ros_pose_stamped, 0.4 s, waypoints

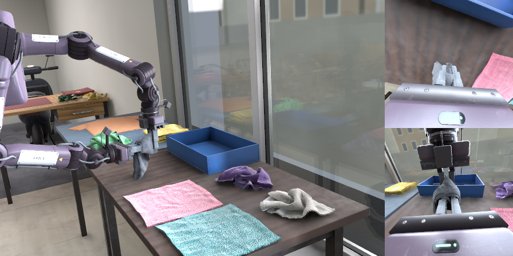R 506 1 125, 98 19 -7, 19 -98 0, 9. L 559 13 118, 0 0 -100, 19 -98 0, 12. Base. Camera 46 -1353 544, 44 87 -25, 88 -47 -8
right_pose: {position: {x: 0.5065, y: 0.0008, z: 0.1248}, orientation: {x: -0.728, y: -0.069, z: -0.679, w: 0.065}}
right_gripper: {position: 0.0094}
left_pose: {position: {x: 0.5593, y: 0.0130, z: 0.1180}, orientation: {x: 0.996, y: 0.094, z: -0.001, w: 0.001}}
left_gripper: {position: 0.0120}
base: {forward: 0.0000, left: 0.0000, turn_left: 0.000}

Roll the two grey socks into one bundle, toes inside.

right_pose: {position: {x: 0.4996, y: -0.0004, z: 0.1246}, orientation: {x: -0.728, y: -0.070, z: -0.679, w: 0.065}}
right_gripper: {position: 0.0099}
left_pose: {position: {x: 0.5613, y: 0.0135, z: 0.1176}, orientation: {x: 0.995, y: 0.095, z: 0.001, w: 0.000}}
left_gripper: {position: 0.0066}
base: {forward: 0.0000, left: -0.0001, turn_left: 0.000}
